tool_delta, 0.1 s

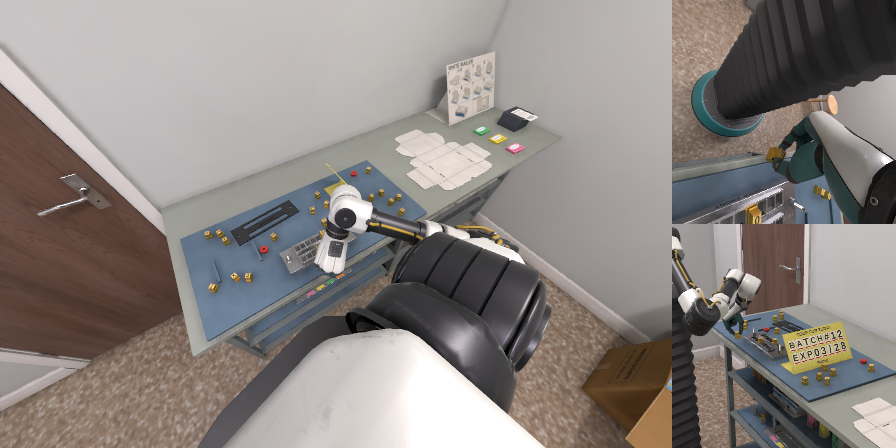R -20 597 294, -25 95 19, -7 18 -98, 4, tips 15 33 124, 16 58 126, 6 45 63, -11 43 56, -22 42 51. Base. Head -46 53. Camera 1548, 0 80 60, 100 0 0

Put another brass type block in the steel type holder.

R501499500500500500496t502514496i502487495m500500501r500500500l500500500 B500477559
